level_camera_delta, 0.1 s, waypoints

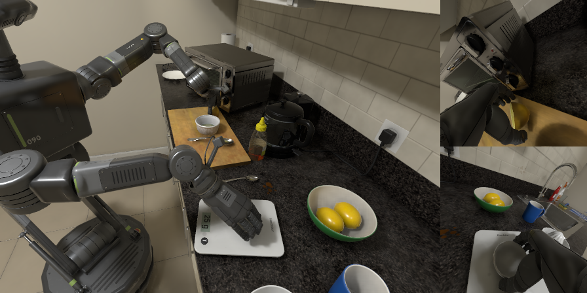R 75 485 352, 21 96 18, 83 -8 -55, 79, tips 16 1 124, 21 96 126, 4 93 125, -12 88 122, -27 88 109. L -7 474 936, 5 99 13, -35 14 -93, 69, tips 15 -5 125, 21 -88 126, 4 -88 125, -12 -88 122, -27 -90 109. Camera 529, 3 59 81, 100 -5 0

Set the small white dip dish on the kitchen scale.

R500502500499500500503t500498500i500501500m500503500r500503500l500502499 L500500500500501501493t500497500i500503500m500505500r500505500l500505501
